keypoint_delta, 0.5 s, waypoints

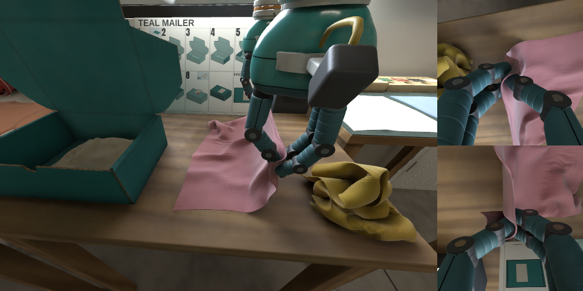R 97 135 374, 2 100 -2, -100 2 8, 0, tips 0 -3 145, 12 3 147, -12 7 147. L 76 135 146, 2 100 0, -96 2 28, 0, tips 0 1 145, 12 -7 147, -12 -3 147. Base. Head -12 38. Camera 240, 0 61 79, 100 0 0

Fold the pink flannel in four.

R451521510522496500514500500t500522487i500482489m500480490 L446521505528500490528496490t500478486i500519491m500517490 B500500500 E498496
